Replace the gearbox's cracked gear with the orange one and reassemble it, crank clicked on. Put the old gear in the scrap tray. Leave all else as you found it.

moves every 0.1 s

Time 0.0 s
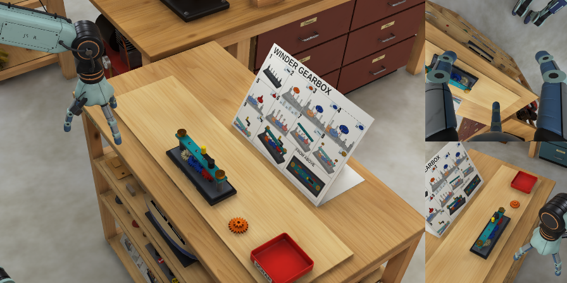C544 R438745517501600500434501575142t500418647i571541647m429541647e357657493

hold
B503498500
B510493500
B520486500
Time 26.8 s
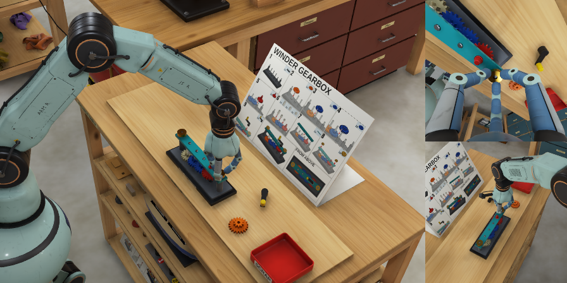C544 R517782509500600500580500440019t500481646i514509645m485509646e444673500

R499501499500442500500t500508496i495496497m508494495
R499503500501441500500t500501500i498498499m503498499
R499503500500441501500
R499503499500441500500t500502500i496497498m505497498
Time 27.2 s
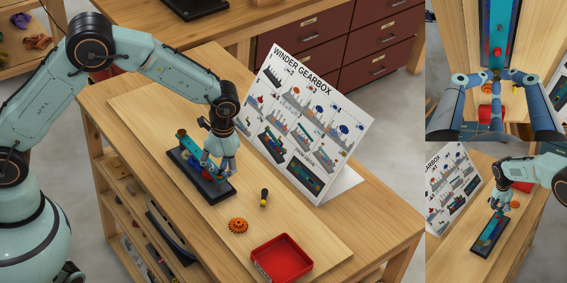C544 R517781509501600501599499514014t500486644i513508644m487508644e444672500

R499503499500442500500t500503499i494496497m506496497
R499503499500441500500i493495496m507495496
R499503499500441500500t500503498
R499503499500441500500t500502499i494496497m506496497
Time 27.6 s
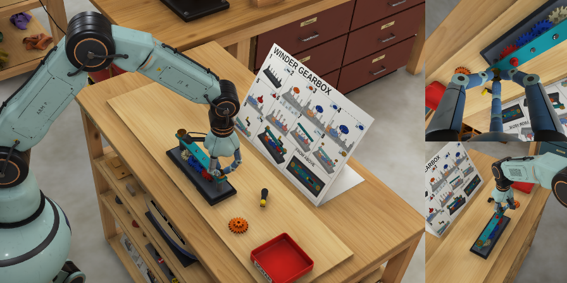C544 R517781509501600500552499586014t500486644i513509645m487508645e443672500

R500503499500440501500i495496497m505496497
R500503499500441501500m506496497
R500503499500441500500t500503499i494495497
R500503499500441500500
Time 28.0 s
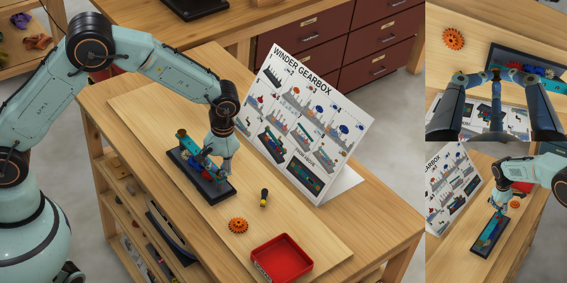C544 R517781509500600500455500589014t500486644i513509645m487508644e443672500

R501503499500441500500
R501503499501441500500
R501503499501445500500
R501503499500465500500
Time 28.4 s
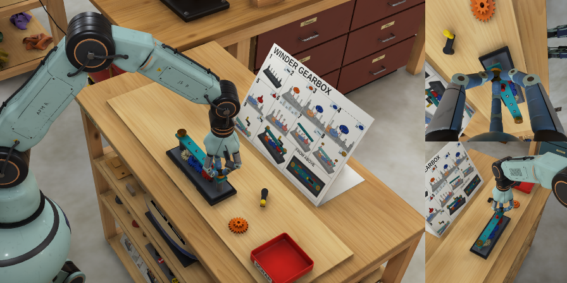C544 R517781509500600501403500522014t500486644i513509645m487508645e444672500

R501503499500488500500t500502499i495495497
hold
Rt500501499i496496497m505496497
R501503500500500500500i496496498m505497498
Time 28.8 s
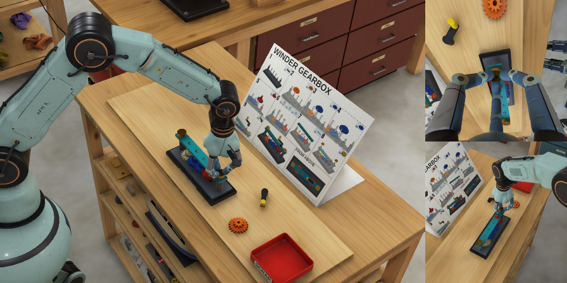C544 R517781509500600501401500511014t500486644i513509644m487508645e444672500

R501503500500498500500t500498500i499498499m502498499
R501503500500500500500t500493502i505501501m496502501
R501503500499521500500t500490503i509503502m492504502
R501502500499546500500t500489503i509504502m491505502
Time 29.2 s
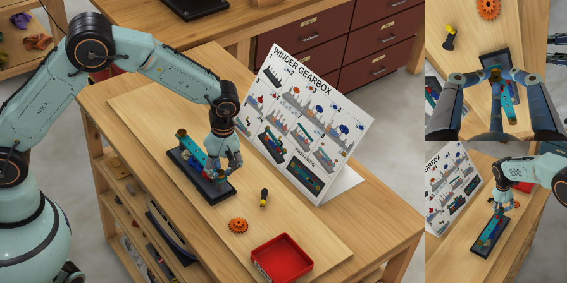C544 R517781509500600500405500531026t500479646i518511645m483511645e444672500

R500502500500557500500t500492502i507503502m492504502
R500501500500559500500t500497500i503501501
R500500500499559500500t500501500m499500500
R500500500499559501500t500501500
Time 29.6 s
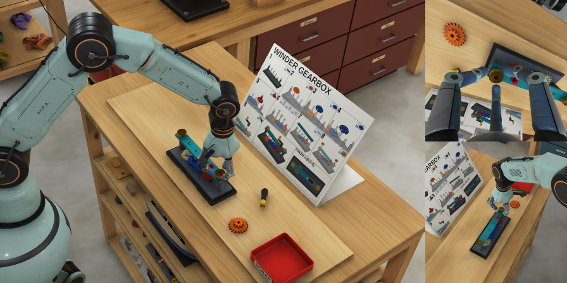C544 R517782509500600500465500594035t500475647i522512647m477513647e444672500

R500500500500559500500m501499500
R500500500500559500500
R500500500500558500500i499500500
R500500500500559500500
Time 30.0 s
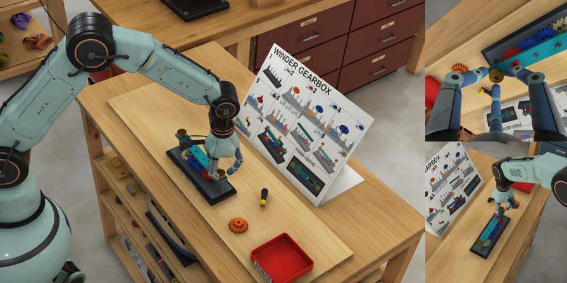C544 R517782509501600500551500586034t500475647i522512647m478512647e444672500

R500500500500559501500
R501500500500559501500
R501500500499559500500
R500500500499559500500
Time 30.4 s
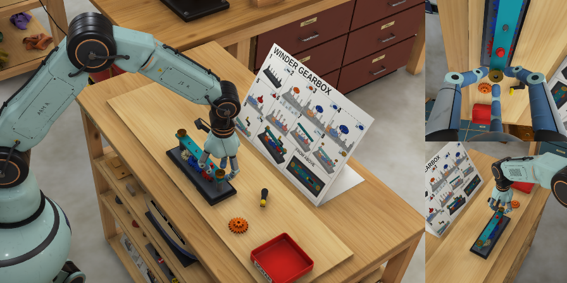C544 R517782509500600500597500524034t500475647i521512647m478512647e444672500

R500500500500558500500
R500500500500558500500
R500500500500559500500
R500500500500559500500
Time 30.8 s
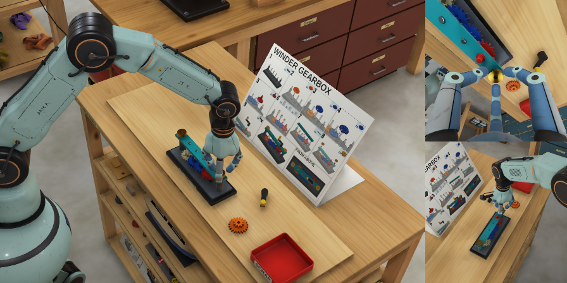C544 R517782509500600500573500431034t500475647i521512647m478512647e444672500

R501500500500558500500
R501500500500559501500
R500500499499559501500
R500500499499559500500t500505500i496497500m504498500
